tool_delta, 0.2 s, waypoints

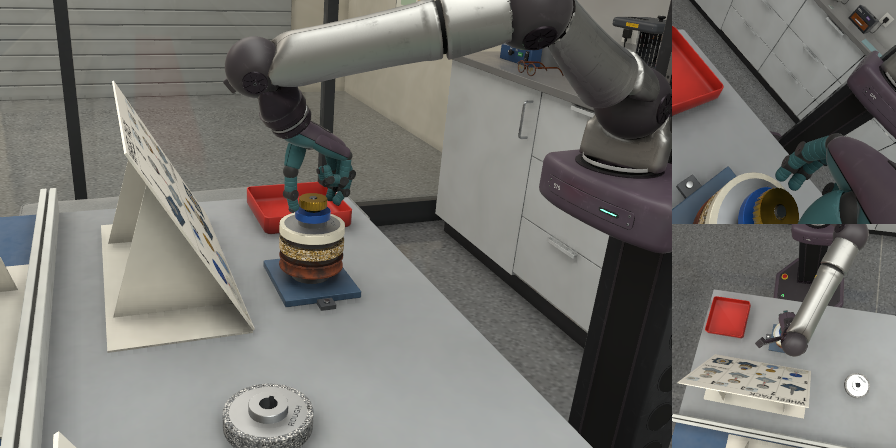R -16 363 954, 0 100 1, 80 0 60, 58, tips 15 10 124, 24 83 126, 6 83 125, -10 40 66, -22 39 59. Base. Camera 504, 2 39 92, 100 -5 0

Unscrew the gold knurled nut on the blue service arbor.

R500500503501500503501t500500500i500500500m500500500r500500500l500500501 B500500500
